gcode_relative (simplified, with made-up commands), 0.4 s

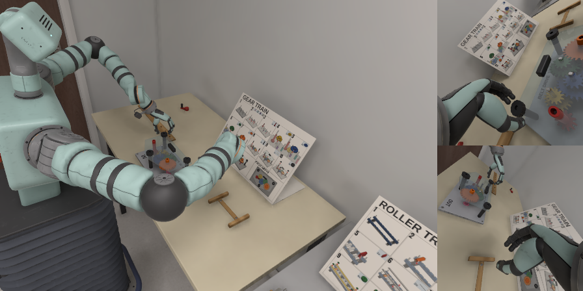R 503 -301 167, -1 0 -100, 58 82 -1, 28, tips 13 19 104, 20 59 105, 5 59 105. L 484 105 104, 0 -1 -100, -91 41 0, 37, tips 13 -14 104, 20 -64 105, 5 -64 105. Base. Camera 48 -869 807, 50 64 -59, 82 -57 7

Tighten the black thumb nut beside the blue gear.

T1 G91 G1 X0.0 Y0.0 Z0.0 A0.0 B0.0 C0.0 S28.2
T2 G91 G1 X0.2 Y0.3 Z-7.8 A0.0 B0.0 C0.0 S37.7
